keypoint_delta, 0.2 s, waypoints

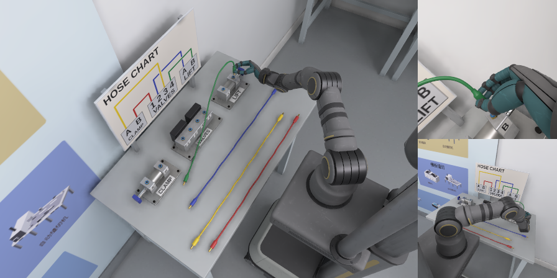R 48 1047 957, -99 14 -2, -2 4 100, 8, tips 13 27 104, 21 48 105, 5 48 105. Base. Camera 1152, -6 86 50, 100 7 0

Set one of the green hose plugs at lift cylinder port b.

R498511499499497507499496491t503521492i498490496m499490495 B500500500
